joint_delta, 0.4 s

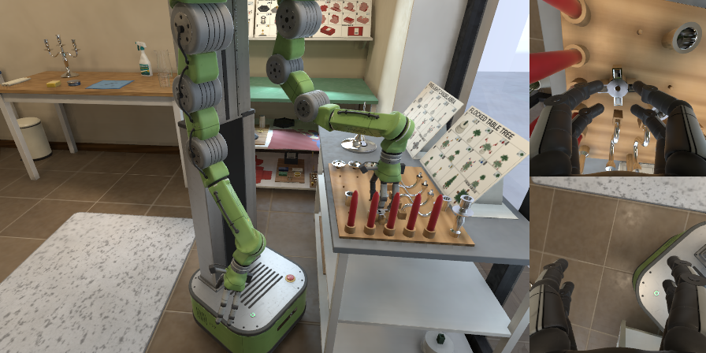R joints 2 -17 10 49 137 66 39, 171 -289 502, -20 -34 -92, -75 66 -8, 126, tips 18 -74 147, 18 74 147, -18 74 147, -18 -74 147. L joints -5 -19 58 59 41 -120 -2, 464 161 799, 0 0 -100, -67 74 0, 38, tips 19 27 147, 18 -27 147, -18 -27 147, -18 27 147. Torso joints 731. Base. Camera 742 -733 1379, -57 66 -49, 76 65 -1

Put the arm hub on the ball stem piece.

Rt500500500i500500500m500500500r500500500 L501520460483471552493499t500498500i500502500m500502500r500498500 B500500500
